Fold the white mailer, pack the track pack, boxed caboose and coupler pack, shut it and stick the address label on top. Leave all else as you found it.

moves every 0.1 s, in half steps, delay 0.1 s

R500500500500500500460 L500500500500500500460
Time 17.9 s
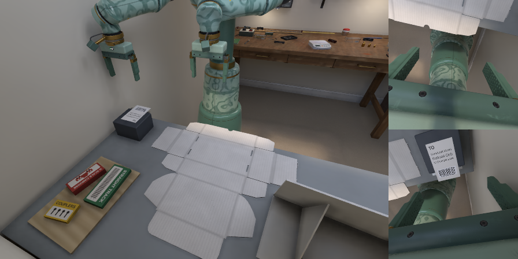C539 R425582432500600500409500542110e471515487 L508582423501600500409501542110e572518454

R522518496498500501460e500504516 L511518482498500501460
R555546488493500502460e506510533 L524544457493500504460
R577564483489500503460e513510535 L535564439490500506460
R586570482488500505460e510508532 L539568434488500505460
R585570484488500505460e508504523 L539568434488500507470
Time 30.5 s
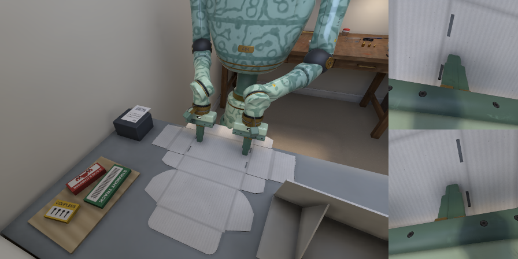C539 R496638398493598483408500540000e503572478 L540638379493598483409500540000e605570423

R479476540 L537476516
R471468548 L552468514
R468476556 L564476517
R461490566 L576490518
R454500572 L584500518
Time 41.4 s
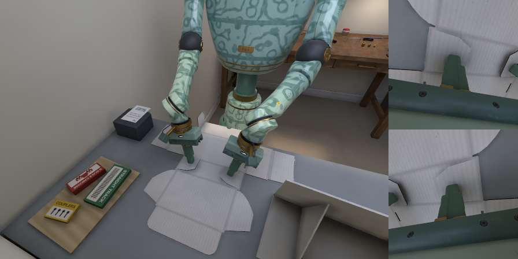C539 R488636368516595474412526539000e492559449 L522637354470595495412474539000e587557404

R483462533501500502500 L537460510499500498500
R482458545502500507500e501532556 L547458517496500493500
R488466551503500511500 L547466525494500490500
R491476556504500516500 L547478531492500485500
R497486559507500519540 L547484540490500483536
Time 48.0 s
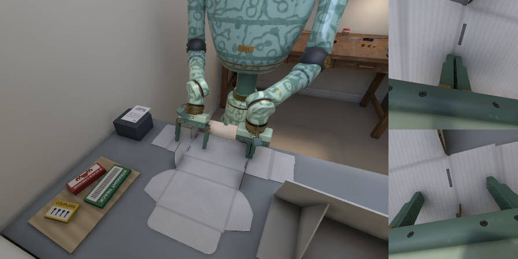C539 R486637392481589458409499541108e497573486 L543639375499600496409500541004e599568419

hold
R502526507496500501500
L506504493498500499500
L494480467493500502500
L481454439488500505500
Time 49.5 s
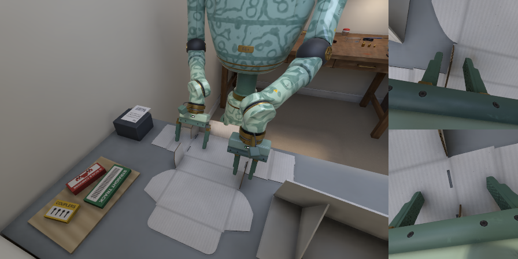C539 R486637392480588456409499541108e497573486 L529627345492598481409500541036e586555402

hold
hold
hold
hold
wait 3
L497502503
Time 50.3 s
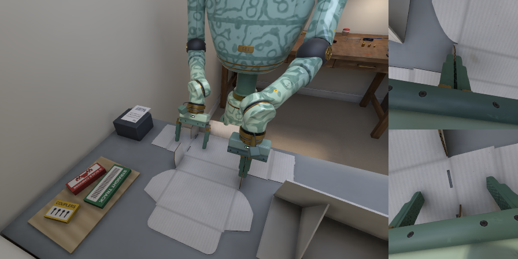C539 R486637392480588456409499541108e497573486 L529627345492598481409500541002e586555402

hold
hold
hold
L500498508488500507507
L504492516474500514500e565546536
L507492520466500518500e575546543
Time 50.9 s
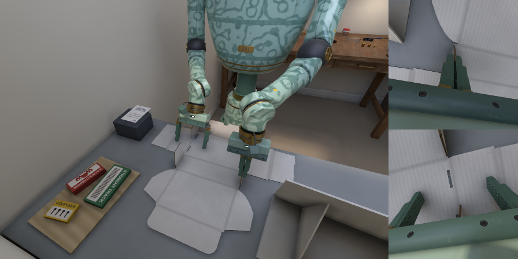C539 R486637392480588457409499541108e497573486 L530626346488595470409501541002e593560406

L509494521467500516500e567536543
L508498523469500514500
L510502525471500515500
L510504532478500513500
L513506537488502507500
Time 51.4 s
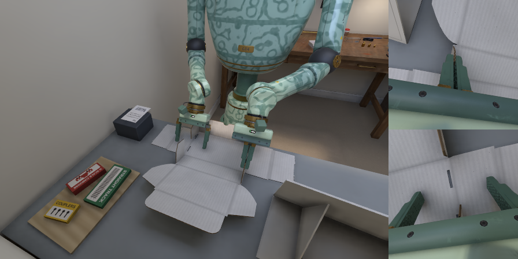C539 R486637392480588456409499540108e497573486 L532623351476580445409501540003e608568417

L515512543507502498507
L518518550525500490500
L519524553535500485500
L518526550538502483500
L517532546540502484500
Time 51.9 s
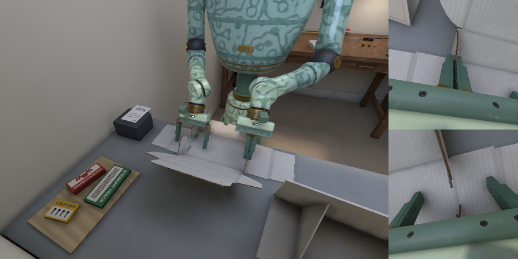C539 R487637392480588456408499540108e497573486 L536625361481587454408501540003e609570422

L516534542539502486500e479498492
L514540539535502487500
L508540531528502489500
L506538524519500493500
L506534518
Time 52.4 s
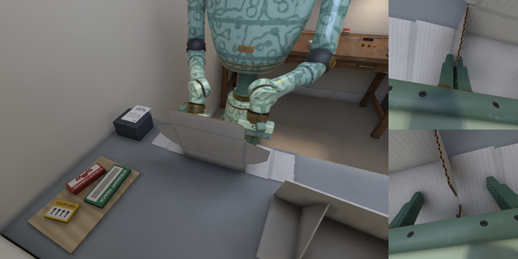C539 R487637392480588456408499540108e497573486 L541633370492598479408501540003e604569421

L503522511
hold
L499508504
hold
R501524504 L499506502502502501490
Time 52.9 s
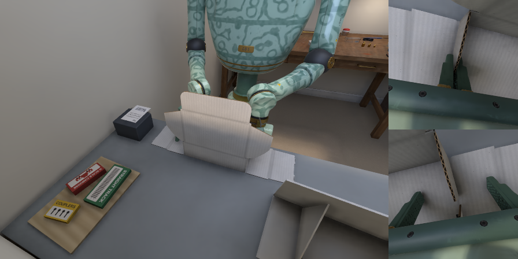C539 R487637392480588456408499540108e497573486 L541635371492598480408501540003e605569422

R500514500491500502500
R500502494489500503500
R498500493489500503500
R499502498491500504460
R498504499493500502460
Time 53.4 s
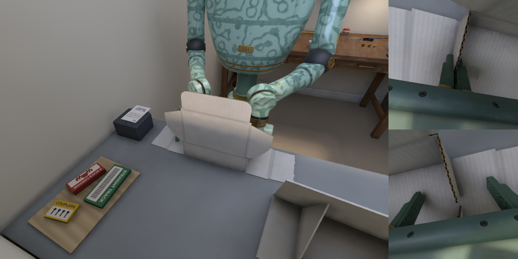C539 R487637391480586453408500540108e497573487 L541635371492598480409501540002e605569422

R499506502496500501460
R498506501498500501460
R498508501498500501460
R498506501498500501465
hold
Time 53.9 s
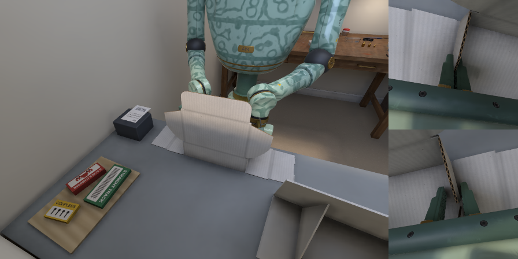C539 R486636390479585452408500540003e496573487 L541635371492598480409501541002e605569422

R499508502498500499500
L498506501502502501524
hold
hold
L500500500
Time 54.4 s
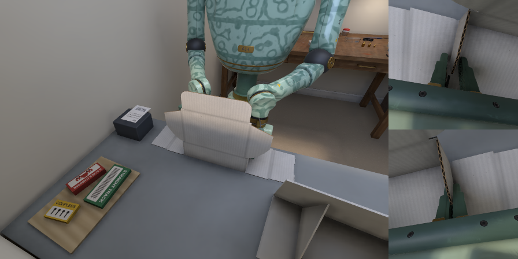C539 R486636391479585452408500540002e497573487 L541636372492598481409500541026e605569421

L502494501
L502464499491500504500
L503432495483498508500
L504416493479498509500
L503418490480498507500
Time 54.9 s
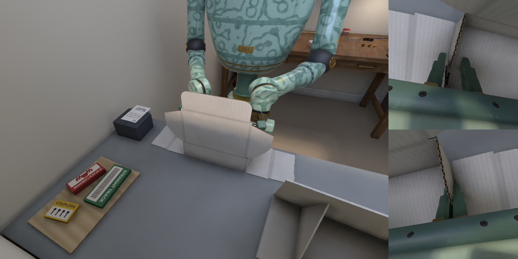C539 R486636391479585452408500540002e497573487 L541623371487595471409500540026e610571425

L502450494488498505500
L501482496
L501498498498500499500
hold
hold
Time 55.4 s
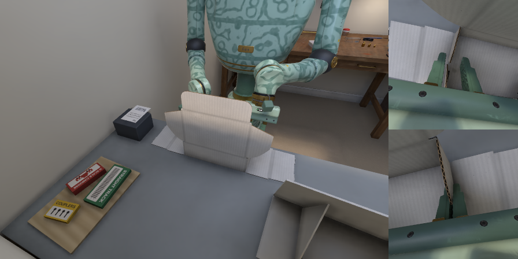C539 R486636391479585452408500540002e497573487 L542617370485593466408500540026e611571427

hold
hold
hold
L501500498
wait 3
L536500481512500507474e534494480
L572498463524502513500
L587500455526502517500
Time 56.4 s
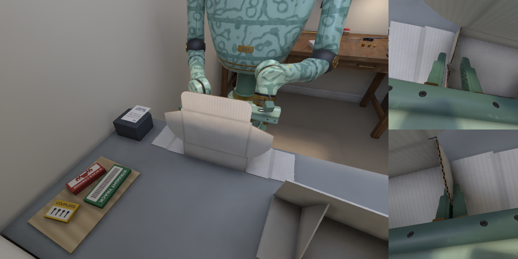C539 R486636391479585452408500540002e497573487 L549617366481595473409493540000e618570423

L585506454523502516500
R501508502497500497500 L584510456516500517500
R501508502496500493500 L584516458512500516500
R499508502495500488500 L581524462508500515500
R499508502493500488500 L574530464507500514500
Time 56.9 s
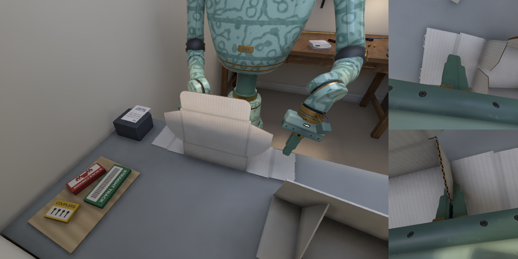C539 R486636391483585451408504540002e495573488 L572621355467593488411473538000e634565418

R499508502493500488500 L560538470505500514500
R499508502494500490500 L541548478505500512500
L520560489504500509500
L501564498504500509500
L477542510506498518500
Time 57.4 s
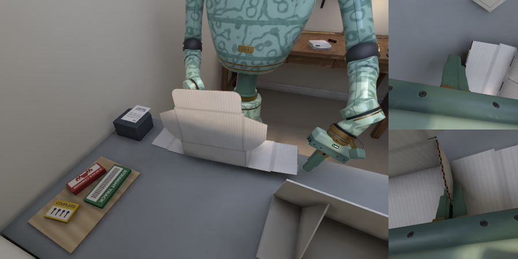C539 R486636391488585448409511540002e493573490 L581635351456590493415462537000e635564417

L460508516505498526500
R502508501499500502500 L462476519501496519500
R502508501500500506500 L467456514495496509500
R502508501502500509500 L464446517493496504500
R504510501504500509500 L453448522490494506525e501510535
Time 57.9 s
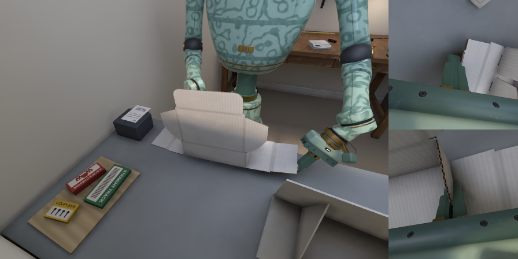C539 R486636391484585450409507540002e495573489 L573630354445583491420450534000e636565421

R502510501502500509500 L451458522490494506500e492514537
R502508501500500506500 L453468521490494506540
L451480522490494506525
R504508499498498499500 L446488525488494505521
L443492526490494506500
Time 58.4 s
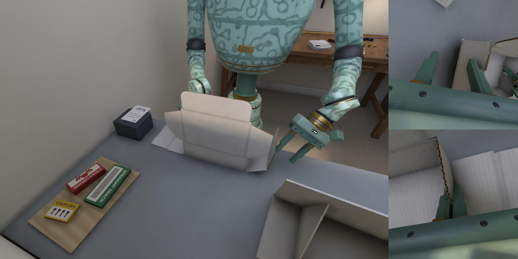C539 R486636391479585452408500540002e497573488 L560621360441578478420450534063e632569431

R502508501 L441498526494496507500
R502508501498500499500 L439502525500498508500
L439506525503500511500
L444506522504500509500
L453508521
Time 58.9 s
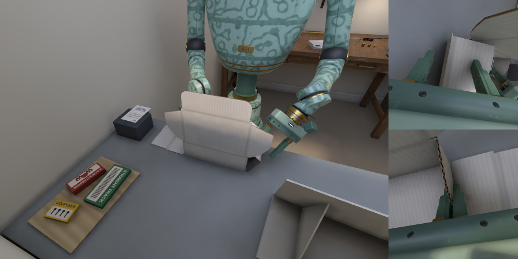C539 R486636391479585452408500540002e497573488 L545621366436573476424444533063e624572436

L457510520498500493500
L462512517493500481497
L474516512488500474500
L486520505484498469500
L494524500482498466500
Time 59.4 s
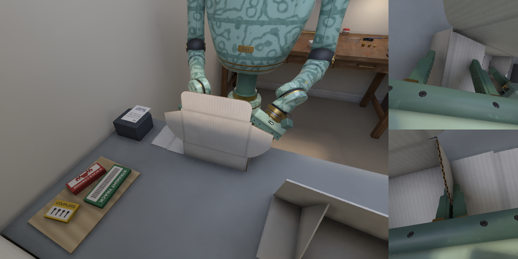C539 R486636391479585452408500540002e497573488 L536624370448580470416459536060e613573439

L498526499482498466496
L501526498482498468500
L502526499481498470494
L507526498481498470500
L509524496482498474491e481498503
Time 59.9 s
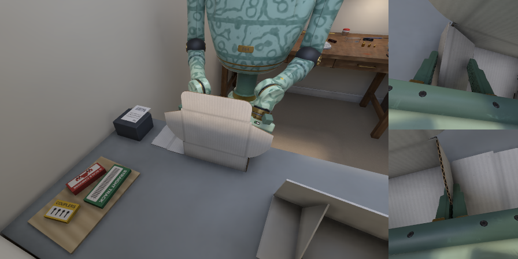C539 R486636391479585452408500540002e497573488 L536630370470585456409488539051e603573443

L509520496488498484500e495500495
L510518494496500493491
L514510493
L516504494500500500500
L512500495
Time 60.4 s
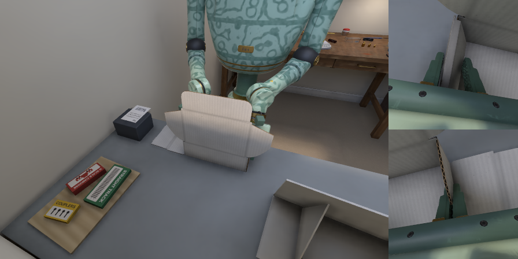C539 R486636391479585452408500540002e497573488 L538634369479584450408500540033e604573442

hold
hold
L505500495501500498466
hold
L507502496
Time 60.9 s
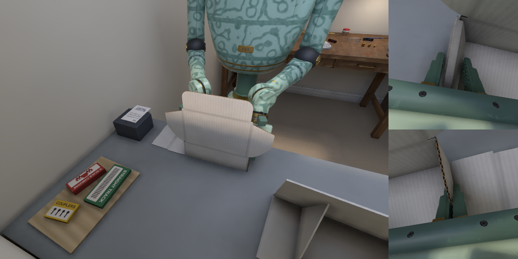C539 R487636391479585452408500540002e497573487 L539634368478584451408499539020e605573441

L500504500499500498500
hold
hold
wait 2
R498500499500500500500
hold
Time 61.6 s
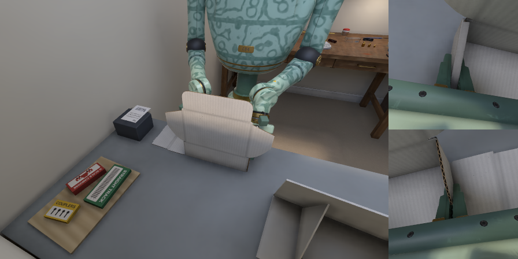C539 R487636391479585452408500540002e497573488 L540634368479584450408501539009e605573442

hold
hold
R500500500
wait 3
R500500500500500500524 L500506500499500502508
R500494500501500498500 L502510501
R498462506510500494500 L502518501
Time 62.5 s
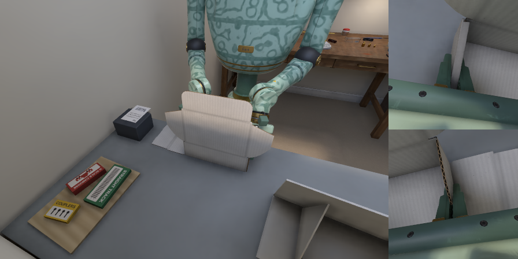C539 R486636391479585452408500540026e497573488 L540634368479584450408500539009e605573442

R497430510519500491500 L502524501
R497410512525500490500 L502528501
R497410512525500490500 L502534501502500501500
R497442505516498494500 L502536501
R498480499 L501538498
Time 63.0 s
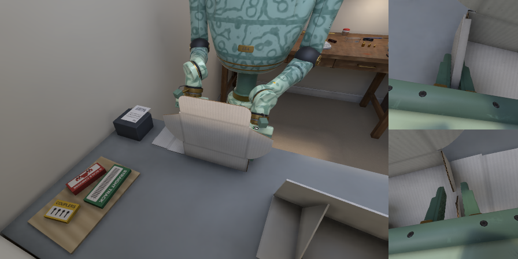C539 R486616394486593467408500539026e503572483 L540636368480585451408500539010e604573441

hold
R499502496502502499500 L501534496495500503508
hold
hold
R497500497
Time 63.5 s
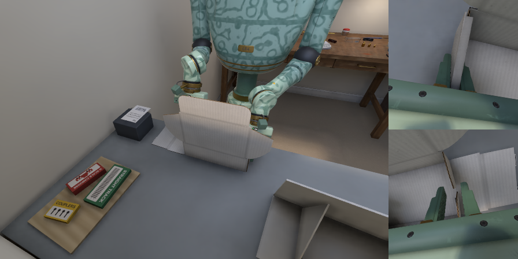C539 R486616394487594469408500539026e504572482 L540636369480586452408501539009e604573440

hold
hold
hold
hold
hold
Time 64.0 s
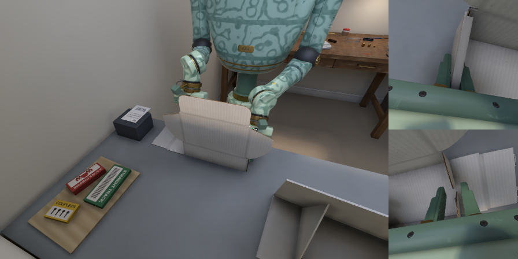C539 R486616394487594469408500539026e504572482 L540637369480586453408501539009e604573440

R498502491
hold
hold
hold
L501514496493500504490
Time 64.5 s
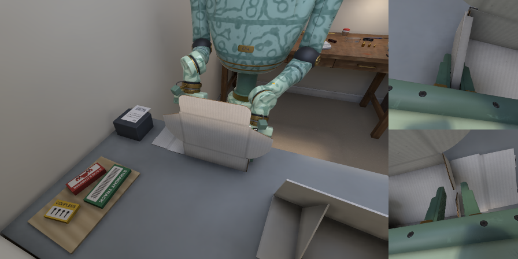C539 R486616394487594469408500539026e504572482 L540637369480586453408501540010e604573440

R502502494 L503500495
R514500487500498500500 L514496487
R528498481e502496484 L530496479491498504500
R539498471500496500500e494496478 L542500474495496503500
R544500466500496500500e491494473 L549502472498496501500
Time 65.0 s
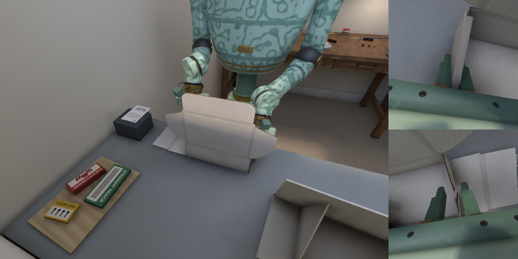C539 R490616390487594469408500538026e504572478 L544636366480585451408500538009e608573440

R547500465500496500500e500492469 L551502470498496501500
R549500465500496500500e501492467 L553502471
R551498466500496500500e495492465 L553502471498498501500
R546498467498496499500e497490466 L551502470496496501500
R541500470498496499500e496488468 L545502473
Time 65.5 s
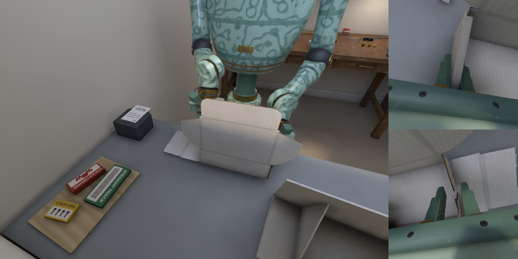C539 R502616381487594468406499535026e503570469 L558636359482585450406500535009e616573437

R534500474501496498500e491490471 L537502477498498501500
R520500487e493494481 L523506485
L508510494
L503510497
R500500500
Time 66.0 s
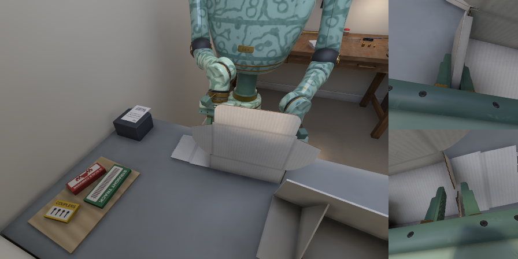C539 R508616377489594468406500533026e502568465 L564636355483586451405500533009e619572435

hold
hold
hold
hold
R502500501
R501500502
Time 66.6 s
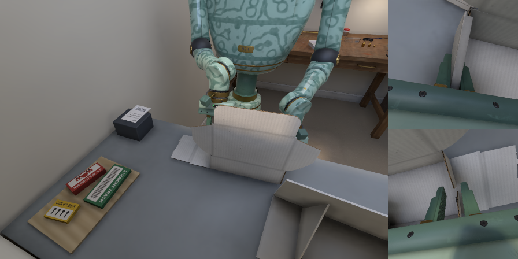C539 R508616377489594468406500533026e502568466 L564636355483586452405500533009e619572435

hold
hold
hold
R462500502503498488474
R423500508504496476500
R404502511503496472500 L501508498491502502500
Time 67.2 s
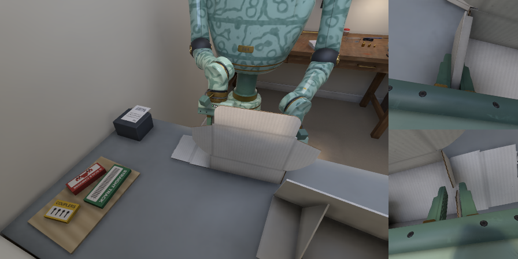C539 R500616378497595470406508532000e497569467 L564636355483586452405500532009e618572435

R405508516502498476500
R408514519499498479500 L503508497494500507500
R409520521499498481500 L503508497495500511500
R413524522496500482500 L503508497494500513500
R420532522496500484500 L503508497496502515500
